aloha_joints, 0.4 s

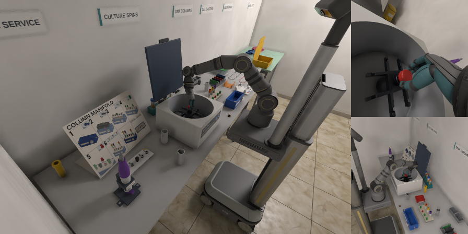R joints -14 39 2 78 32 84 -127, 445 198 924, 0 1 -100, -68 73 1, 27, tips 12 18 104, 17 58 106, 4 57 105. Torso joints 518. Base. Camera 23 1004 1517, 44 -67 -60, -81 -58 5
[-0.242, 0.681, 0.031, 1.356, 0.562, 1.459, -2.216, 0.33, 0.012, 0.018, 0.104, 0.017, 0.058, 0.106, 0.004, 0.057, 0.105, 0.518, 0.000, 0.000, 0.000]

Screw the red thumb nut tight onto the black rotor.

[-0.254, 0.342, -0.025, 1.885, 0.887, 0.813, -1.709, 0.15, 0.015, 0.035, 0.100, 0.017, 0.046, 0.102, 0.004, 0.052, 0.103, 0.518, 0.000, 0.000, 0.000]
